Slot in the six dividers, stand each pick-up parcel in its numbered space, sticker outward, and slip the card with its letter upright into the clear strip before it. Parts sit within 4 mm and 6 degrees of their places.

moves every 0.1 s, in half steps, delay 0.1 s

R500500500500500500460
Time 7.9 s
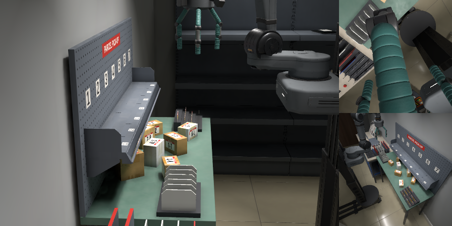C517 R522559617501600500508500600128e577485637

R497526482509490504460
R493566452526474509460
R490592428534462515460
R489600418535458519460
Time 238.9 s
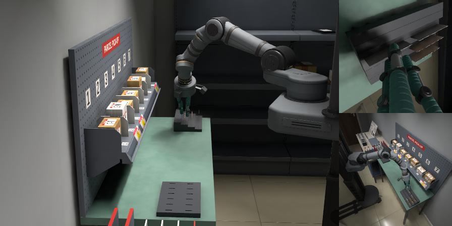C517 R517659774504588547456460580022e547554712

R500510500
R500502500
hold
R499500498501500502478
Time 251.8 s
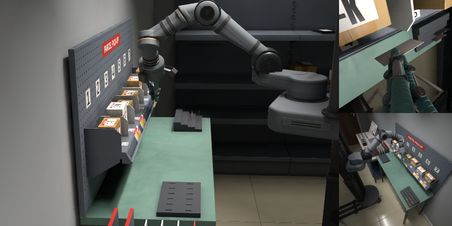C517 R482618696504585552456455578004e532530658

R478472415503498510500
R482484451502498506500
R486496481
hold
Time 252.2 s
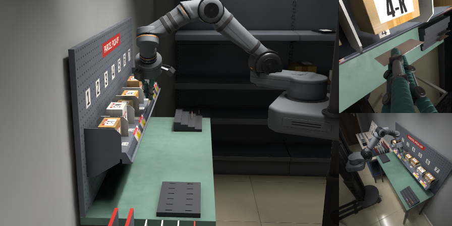C517 R478614684500584553458452576004e532529650

hold
R500498500501500502500
hold
hold
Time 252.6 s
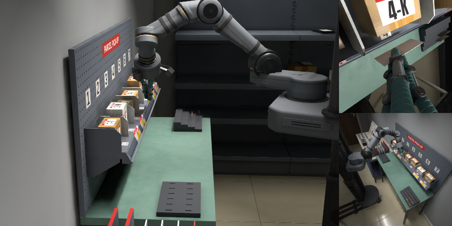C517 R478614684499584554458451576004e532529650

R488510501
R477518500
R481520499501500502500
R494518500
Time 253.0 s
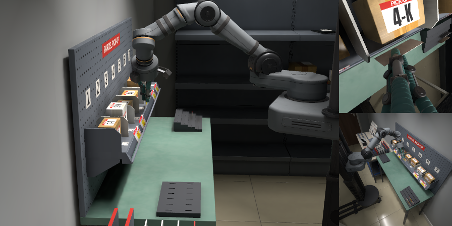C517 R474617684500584554458451577004e529532649

R502516501
R502514501
R502508499
R504504499
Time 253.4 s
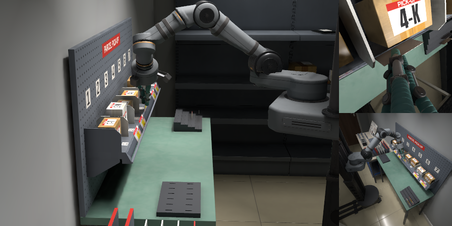C517 R475620684499584554458451576004e529532649

R508502500
R508502500
R506502500
hold
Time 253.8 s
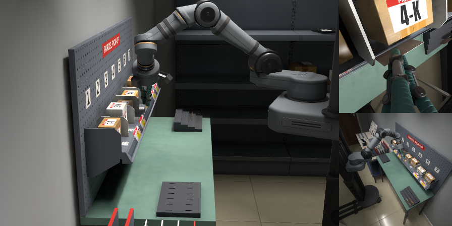C517 R476620684498584554459450576004e530532649

hold
R504506501
R506510500
R510512499
R512516499
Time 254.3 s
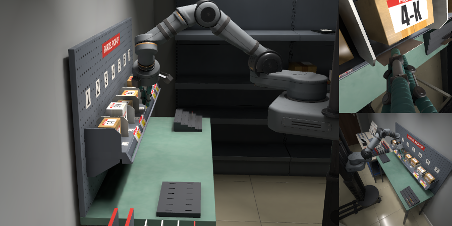C517 R476620684497584554459450576004e530531650

R515520500
R502498499499500496500
hold
hold
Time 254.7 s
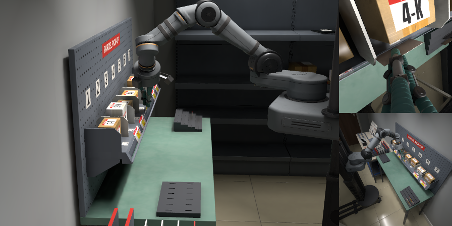C517 R476620684497584554458450576004e530531650

hold
hold
hold
R504502501501502496500
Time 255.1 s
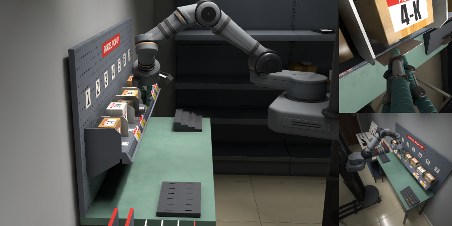C517 R476620684497584554459450576004e530531649

R507502502500502494500
R509504504
R511508503
R513512502
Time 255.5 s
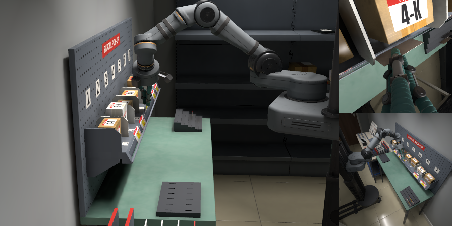C517 R476620684498584554458450576004e530531649

R513516502501502496500
R500500500500500500500
R501500502499502496500
hold
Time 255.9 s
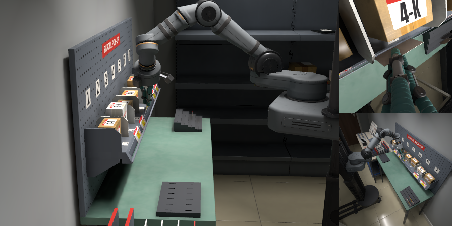C517 R476619684498584554458450576004e530531649

hold
hold
hold
hold
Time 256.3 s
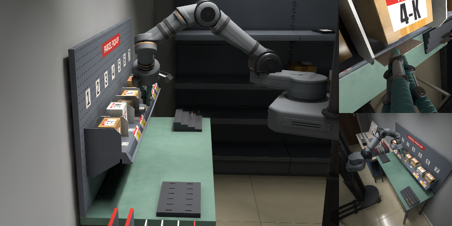C517 R476619684498584554458450576004e530531649

hold
hold
R507508504501502496500
R511514503
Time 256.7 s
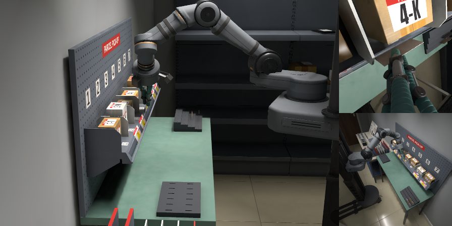C517 R476620684499584554458451576004e529532649

R511516503
R511512501
R511508501
hold
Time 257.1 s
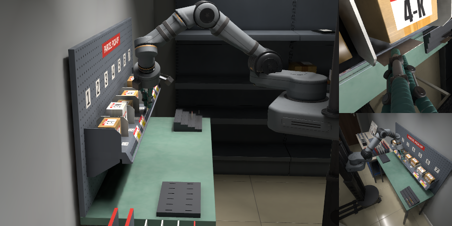C517 R477622684499584555458450576004e529532649

R509504502499500496500
hold
hold
hold
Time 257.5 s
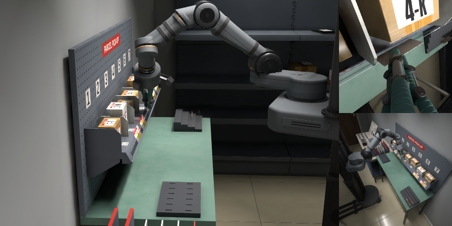C517 R477622684500584554457451576004e529532649

R504502501499502498513
R502502501499502498526
R502502501498502501500
R498502501500500506500
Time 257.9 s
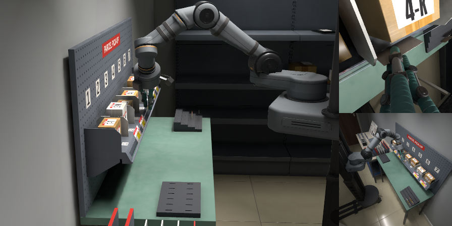C517 R478623684500584554458451577018e529532650

R498502501500500508500
R498502499500500508500
hold
hold
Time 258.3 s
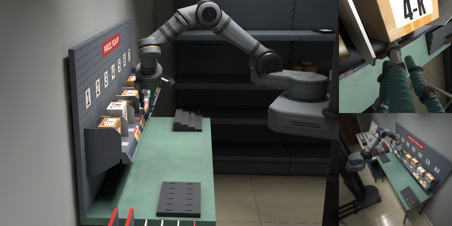C517 R477623684495584554461449576032e531531650

hold
R496500499500498508506
R493502498501498518510
R497500497500498521500
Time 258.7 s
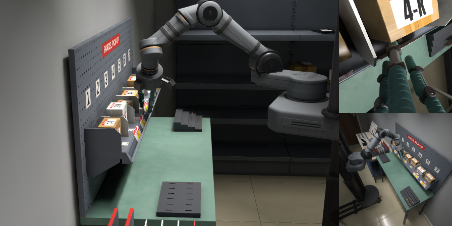C517 R476623684489583555464446576038e533530650

R499496498499500519500
R499488502501500518500
R498482509501500518500
R505488517
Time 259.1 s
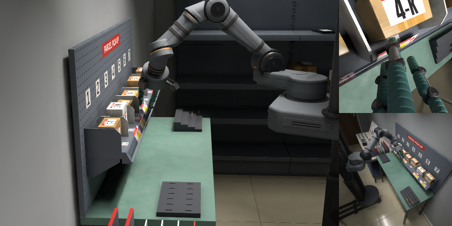C517 R476621685477580555472440575042e539527652

R509498524
R509510516500500500500
R507516504
R508516498
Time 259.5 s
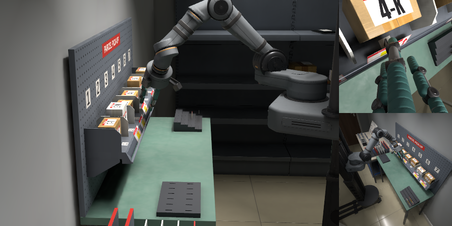C517 R478622688476580555473440575042e540526654

R508514500
R506512500
R504510501
R504508501
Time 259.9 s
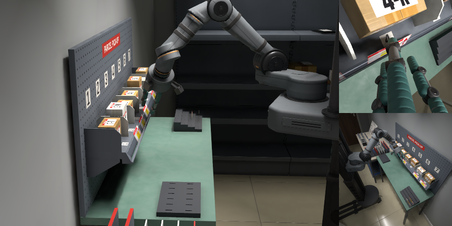C517 R479625688476580555473440575042e540527654

hold
R502504499
R502504499
hold
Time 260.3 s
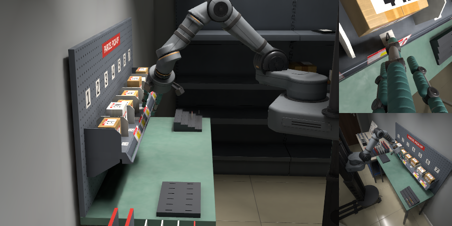C517 R480626688476580555473440575042e540528654

hold
R513486517499502496480
R527474542498504492500
R537482579496504487500
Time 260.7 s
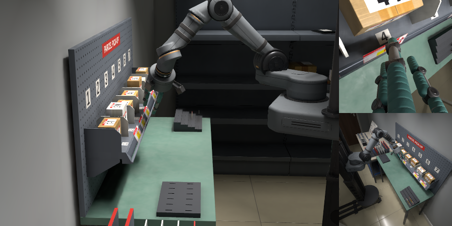C517 R483623692479581555472441576039e542525657

R542504604495504483500
R544522618494506481500
R542532617495504483500
R542534617496502485500
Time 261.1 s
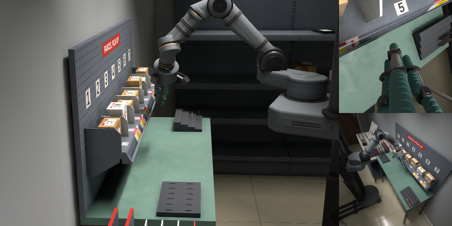C517 R492627716492585552467449579022e543527672

R543534615494502487500
R544536616494502487500
R544536616495500489500
R543536615495498491500
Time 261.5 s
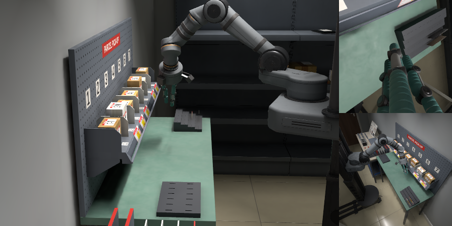C517 R502635742502588547463456582022e543533689

R545534614498498492500
R547534613498498494500
R548536615499498496500
R547536613499496498500
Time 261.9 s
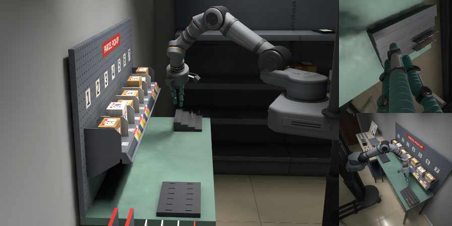C517 R512643767506589545460461583022e546543705

R547534613501496498500
R548534611502496499500
R547536607504494501500
R542534594504494501500
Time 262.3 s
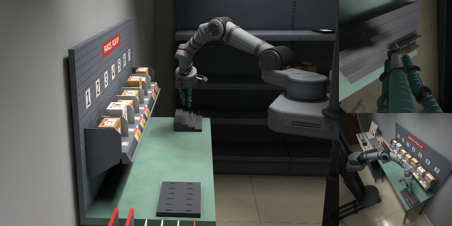C517 R523651791506589545457462582022e553555720

R529528571504494501500
R516522541
R502514516502498501500
R497506503
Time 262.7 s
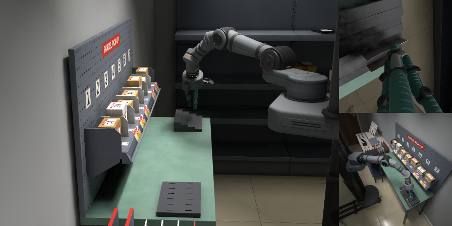C517 R528656801504589546455460580022e556564725

hold
hold
hold
hold
hold
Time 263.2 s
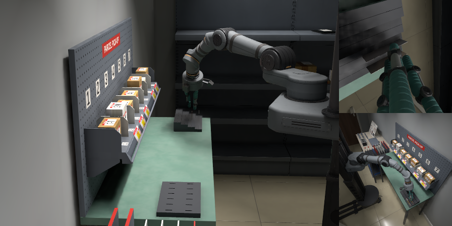C517 R527656801504588547455460580022e556564725

R498500499
hold
hold
hold
R502514499501500502500
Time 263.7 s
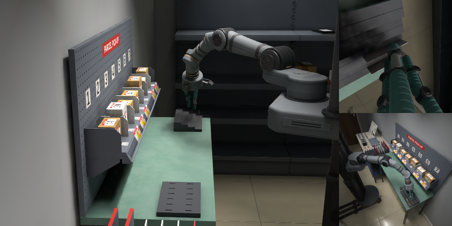C517 R527656801504588547455460580022e556564725

R502528499
R502534499499500502500
R498530501
R500520500
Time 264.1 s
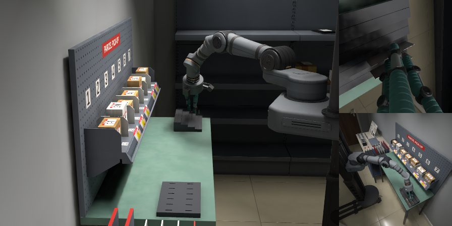C517 R528663801503589546456460580022e556568726

R498508501
hold
hold
R500500500500500500478
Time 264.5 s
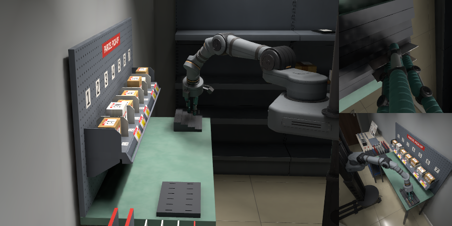C517 R527664801503589546456460580022e556569726

hold
hold
hold
hold
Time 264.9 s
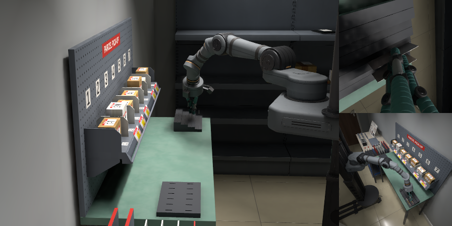C517 R527664801503589546456460580005e556569726

hold
hold
hold
hold
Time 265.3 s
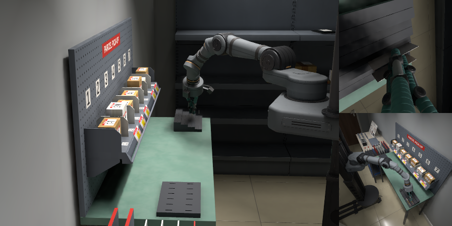C517 R527664801503589546456460580004e556569726

hold
R498482501
R496464493
R483456455497504497500
R473460414491506490500
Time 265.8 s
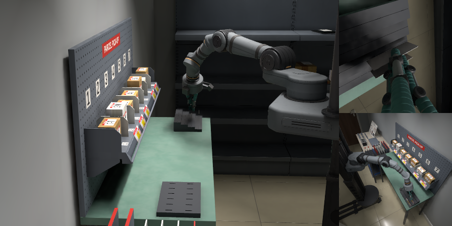C517 R526658797503589546456460581004e555562724

R461466386490506486500
R460474374490508488500
R459476370490508488500e457464435
R462476374491506490500
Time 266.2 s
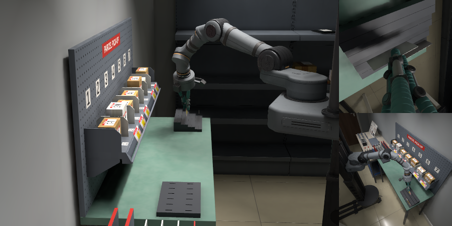C517 R517651772513591540457469585004e545551711

R461476372493504491500
R461476370495504491500
R460476368497504490500
R463478369498504492500
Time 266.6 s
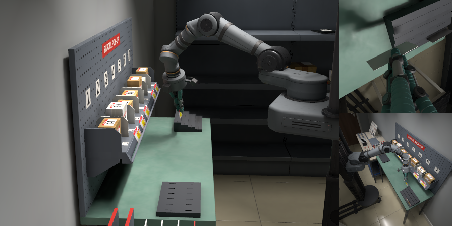C517 R509645744519591537458474587004e537544695

R465476371498504494500
R466476374501502496500
R466476373501502496500
R466476373503502497500
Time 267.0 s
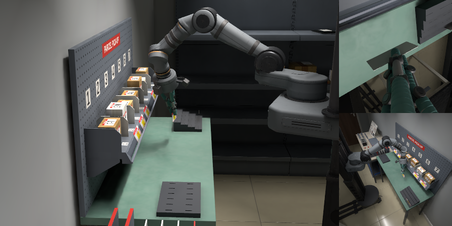C517 R501640716522590537459474587004e530539677

R469476376
R469476378504500499500
R470476382504500501500
R469478378505500503500
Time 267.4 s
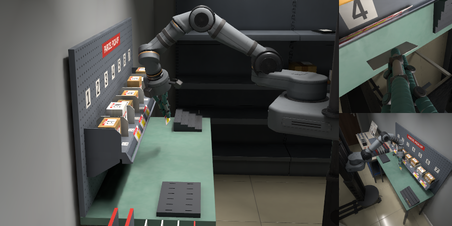C517 R494635689522589540459471586004e526537658

R471478375505498505500
R472476373504498505500
R471474371504498507500
R472474373504498507500
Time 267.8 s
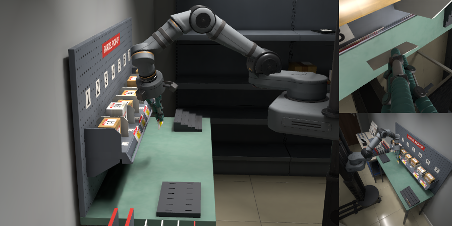C517 R488629661518588544459466585004e525536639

R474474372505498509500
R474474372503496512500
R476474372503496512500e503514416
R476476374503496512500e505518417
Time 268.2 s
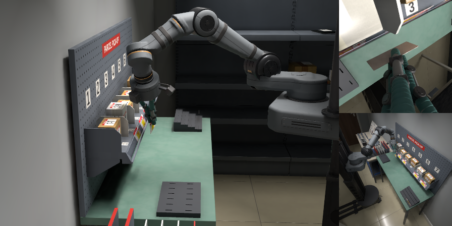C517 R482623633510588547460461583004e525538619

R476476374502494516500e509516416
R476474372501494518500
R478474371501494518500
R479476377501494518500
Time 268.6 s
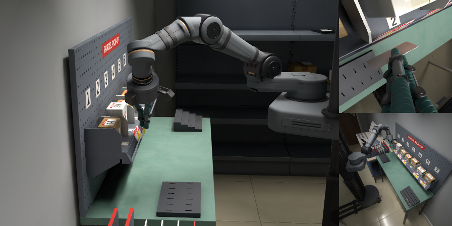C517 R477617605497588548462455581004e527541600

R482480393501494518500
R483482413501496516500
R486490450501498510500
R486498481499498504500
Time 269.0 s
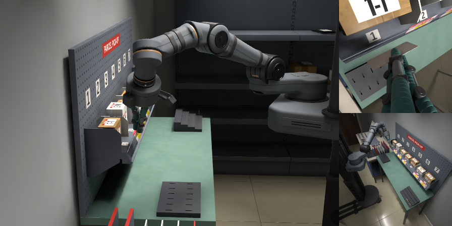C517 R473614586486586549465450579004e529546586

R489500497
hold
hold
hold
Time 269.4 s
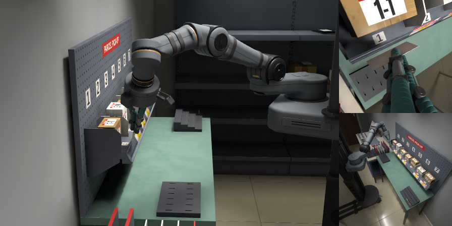C517 R472614585485586548465450579004e529547586

hold
hold
R501502502
hold
hold
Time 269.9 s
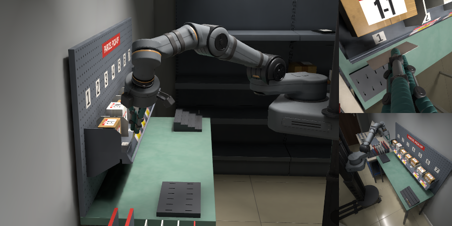C517 R472614585485586548465450579004e529546586

hold
R488508501501500502500
R478516504501500504500
R482520503
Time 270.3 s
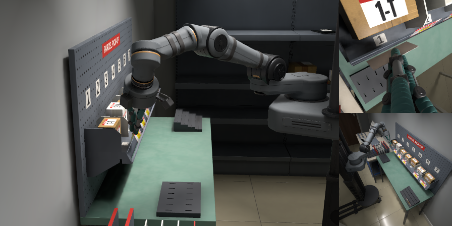C517 R470616586485586549466449579004e528549585

R492518500
R500514500
R502512499
R502508499
